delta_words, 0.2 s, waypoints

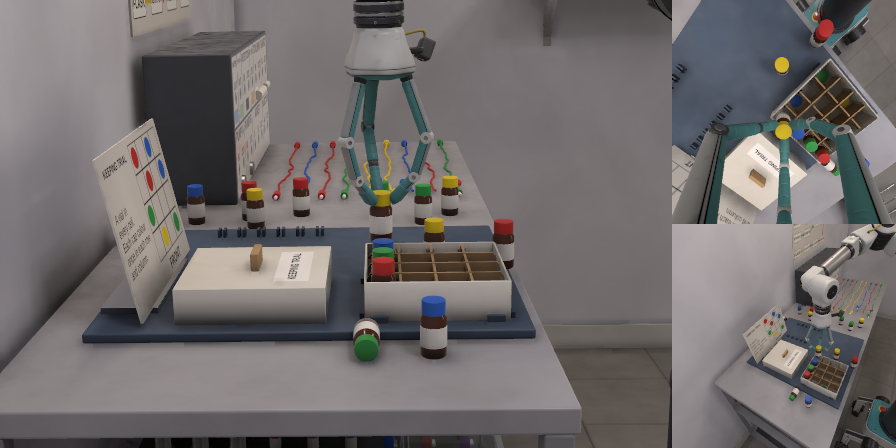R 49 277 1212, 0 100 0, 22 0 -97, 19, tips 0 -16 198, 13 7 199, -14 9 199. Base. Camera 403, -1 25 97, 100 2 0

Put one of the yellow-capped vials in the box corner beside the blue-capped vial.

R right 1 down 42 near 1 tipaway 0 close 15t500505499i491495497m508493496 B500500500
